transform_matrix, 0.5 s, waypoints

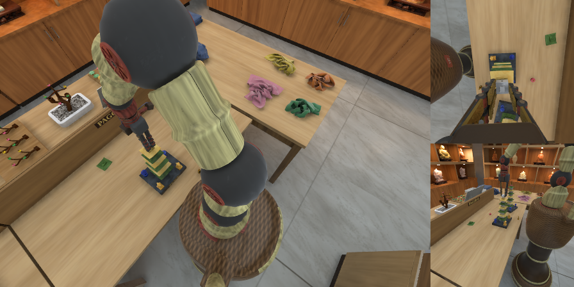R 444 -119 1111, -1 0 -100, 98 -20 -1, 29. Base. Camera 4 130 1832, 21 -45 -87, -90 -43 0
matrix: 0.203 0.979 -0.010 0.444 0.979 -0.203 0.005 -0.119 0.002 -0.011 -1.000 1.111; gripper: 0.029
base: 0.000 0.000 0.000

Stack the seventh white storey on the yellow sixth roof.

matrix: 0.203 0.979 -0.010 0.444 0.979 -0.203 0.005 -0.119 0.003 -0.010 -1.000 1.100; gripper: 0.020
